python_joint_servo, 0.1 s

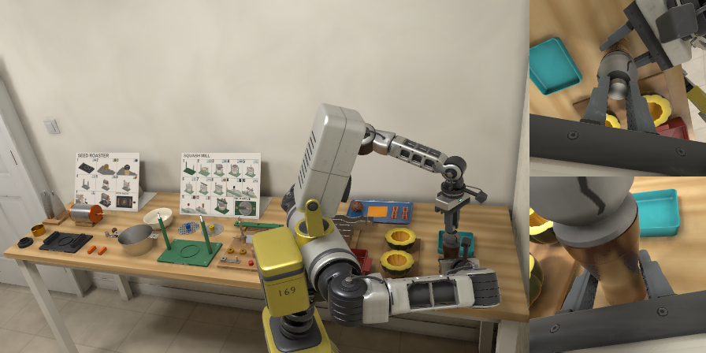R joints 85 9 -125 74 -127 -13 -142, 512 136 70, 24 87 -43, 97 -26 0, 47. L joints 120 21 -127 80 -57 73 159, 511 131 208, 0 0 -100, -91 -40 0, 21. Torso joints 406. Base. Camera -162 -960 1080, 9 89 -45, 97 -18 -16
right.servo_j([1.491, 0.150, -2.181, 1.289, -2.220, -0.235, -2.472])
right.gripper.move(0.047)
left.servo_j([2.093, 0.372, -2.215, 1.404, -0.995, 1.273, 2.769])
left.gripper.move(0.021)
torso.move(0.406)
base.move(0.000, 0.000, 0.000)

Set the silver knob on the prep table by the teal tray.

right.servo_j([1.490, 0.151, -2.179, 1.290, -2.221, -0.234, -2.475])
right.gripper.move(0.037)
left.servo_j([2.100, 0.373, -2.211, 1.401, -0.992, 1.283, 2.765])
left.gripper.move(0.000)
